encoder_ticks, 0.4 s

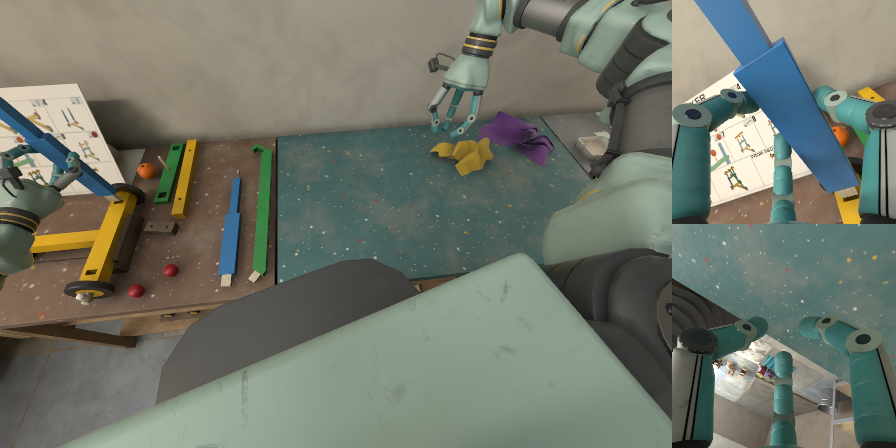R joints 102 60 -109 68 -107 120 -110, 471 -464 241, -25 23 -94, -27 -95 -16, 32, tips 0 -25 147, 21 12 147, -21 12 147. L joints 43 57 -55 78 -111 -14 -84, 702 405 239, 96 -27 1, -27 -96 0, 49, tips 0 37 147, 25 -16 146, -26 -16 145. Torso joints 389. Base. Camera 89 -25 648, 48 -19 -86, -37 -93 0
3211,2730,808,2820,826,3414,802,32,0,-25,147,21,12,147,-21,12,147,2539,2700,1420,2931,786,1890,1091,49,0,37,147,25,-16,146,-26,-16,145,389,0,0,2048

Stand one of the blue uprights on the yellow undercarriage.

3211,2730,808,2820,826,3414,802,32,0,-25,147,20,11,146,-21,12,147,2517,2686,1435,2921,792,1876,1073,34,0,25,144,23,-9,144,-23,-9,143,389,0,0,2048
